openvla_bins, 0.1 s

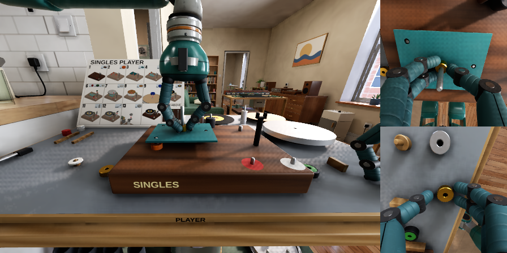R 329 88 200, 0 95 30, 27 29 -92, 30, tips 0 -24 145, 12 23 147, -12 23 147. L -13 -6 271, -2 94 33, 100 2 -1, 6, tips 0 12 144, 12 -12 146, -12 -11 146. Base. Head 0 19. Camera 177, 0 -95 -32

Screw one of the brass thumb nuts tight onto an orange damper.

128 128 128 128 128 128 62 128 128 128 128 128 128 128 128 128 128 128 128 128 128 128 0 128 128 128 128 128 128 128 128 128 128 128 128 128 128
